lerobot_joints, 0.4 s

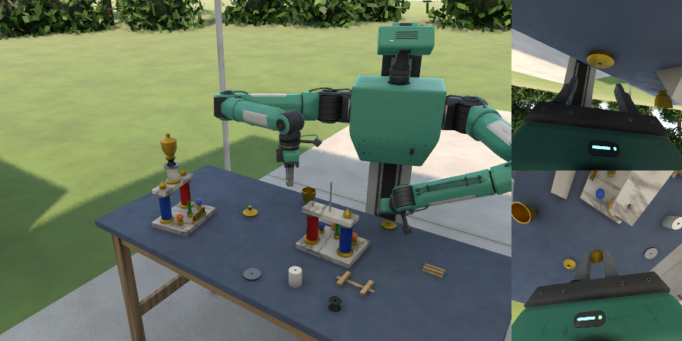R joints 98 70 -91 128 -84 94 -53, 437 -317 215, 0 0 -100, 93 37 0, 23. L joints 87 24 -115 115 128 -61 84, 289 20 61, -72 -19 -67, 25 -97 0, 72. Torso joints 538. Base. Camera 1739 16 869, -86 -30 -42, -32 95 -3
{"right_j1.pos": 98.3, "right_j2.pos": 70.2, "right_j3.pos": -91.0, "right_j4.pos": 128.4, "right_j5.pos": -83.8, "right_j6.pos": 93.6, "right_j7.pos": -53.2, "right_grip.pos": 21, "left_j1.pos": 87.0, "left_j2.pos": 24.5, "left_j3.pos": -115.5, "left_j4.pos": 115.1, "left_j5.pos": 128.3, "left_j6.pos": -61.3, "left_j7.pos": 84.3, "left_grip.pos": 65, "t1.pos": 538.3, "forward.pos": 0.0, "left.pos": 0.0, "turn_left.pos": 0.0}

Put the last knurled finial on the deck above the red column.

{"right_j1.pos": 99.6, "right_j2.pos": 56.9, "right_j3.pos": -89.9, "right_j4.pos": 122.7, "right_j5.pos": -81.6, "right_j6.pos": 93.5, "right_j7.pos": -60.8, "right_grip.pos": 0, "left_j1.pos": 87.1, "left_j2.pos": 24.5, "left_j3.pos": -115.4, "left_j4.pos": 115.3, "left_j5.pos": 128.4, "left_j6.pos": -61.3, "left_j7.pos": 84.5, "left_grip.pos": 65, "t1.pos": 537.1, "forward.pos": 0.0, "left.pos": -0.2, "turn_left.pos": 0.0}
